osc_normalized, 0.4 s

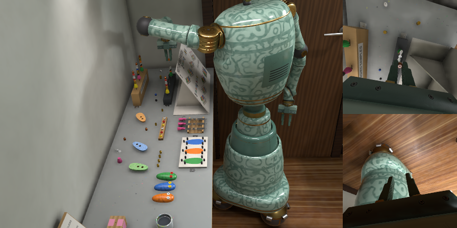R 52 -325 470, -23 30 -93, -80 -60 1, 30. L 496 217 965, 0 1 -100, -61 -79 0, 11. Base. Camera -1175 1123 1866, 73 -38 -56, -53 -84 -11

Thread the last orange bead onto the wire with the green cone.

[0.000, 0.000, 0.000, 0.000, 0.000, 0.000, 0.45, -0.005, -0.001, -0.044, 0.000, 0.000, 0.000, 1.00, 0.000, 0.000, 0.000]
